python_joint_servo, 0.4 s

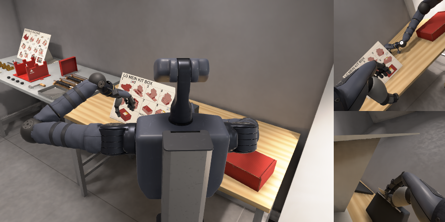R joints 64 28 -93 75 -51 -47 126, 747 -88 894, 85 19 -50, 49 10 87, 0, tips 16 42 123, 21 52 125, 4 51 125, -12 48 120, -27 50 110. L joints 66 74 -42 129 98 -71 4, 421 219 1059, 5 -7 -100, -64 76 -9, 60, tips 15 -9 124, 21 -84 125, 4 -84 126, -12 -85 122, -28 -87 109. Torso joints 649. Base. Camera -689 98 1696, 87 -6 -50, -6 -100 2
right.servo_j([1.113, 0.490, -1.628, 1.315, -0.886, -0.826, 2.208])
right.gripper.move(0.000)
right.move_thumb(0.016, 0.042, 0.123)
right.move_index(0.021, 0.052, 0.125)
right.move_middle(0.004, 0.051, 0.125)
right.move_ring(-0.012, 0.048, 0.120)
right.move_little(-0.027, 0.050, 0.110)
left.servo_j([1.148, 1.295, -0.739, 2.243, 1.708, -1.240, 0.068])
left.gripper.move(0.060)
left.move_thumb(0.015, -0.009, 0.124)
left.move_index(0.021, -0.084, 0.125)
left.move_middle(0.004, -0.084, 0.126)
left.move_ring(-0.012, -0.085, 0.122)
left.move_little(-0.028, -0.087, 0.109)
torso.move(0.649)
base.move(0.000, 0.000, 0.000)

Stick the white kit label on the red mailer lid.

right.servo_j([1.209, 0.597, -1.610, 1.553, -0.688, -0.861, 2.011])
right.move_thumb(0.017, 0.057, 0.117)
right.move_index(0.020, 0.041, 0.121)
right.move_middle(0.004, 0.046, 0.122)
right.move_ring(-0.012, 0.047, 0.120)
right.move_little(-0.028, 0.051, 0.110)
left.servo_j([1.148, 1.295, -0.739, 2.244, 1.708, -1.239, 0.068])
left.gripper.move(0.059)
left.move_index(0.021, -0.084, 0.126)
